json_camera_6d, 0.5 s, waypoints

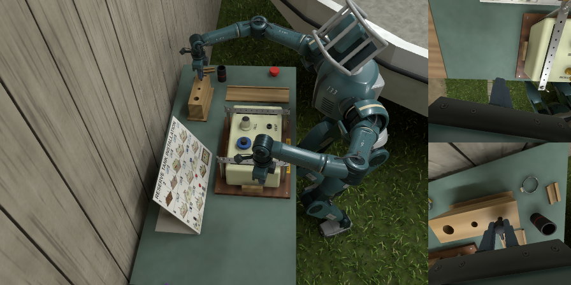R -67 -342 2139, 8 62 78, 16 -78 61, 18. L 177 139 1546, 8 62 78, 31 -76 58, 0. Base. Camera 1593, -8 -62 -78
{"right": {"position": [-0.067, -0.342, 2.139], "rotation": [-0.984, -0.080, 0.160, 0.161, -0.779, 0.606], "gripper": 0.018}, "left": {"position": [0.177, 0.139, 1.546], "rotation": [-0.948, -0.193, 0.252, 0.307, -0.758, 0.575], "gripper": 0.000}, "base": [0.000, 0.000, 0.000]}

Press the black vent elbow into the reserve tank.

{"right": {"position": [-0.021, -0.327, 2.068], "rotation": [-0.984, -0.080, 0.161, 0.162, -0.779, 0.606], "gripper": 0.000}, "left": {"position": [0.177, 0.140, 1.546], "rotation": [-0.948, -0.193, 0.251, 0.307, -0.758, 0.575], "gripper": 0.000}, "base": [0.000, 0.000, 0.000]}
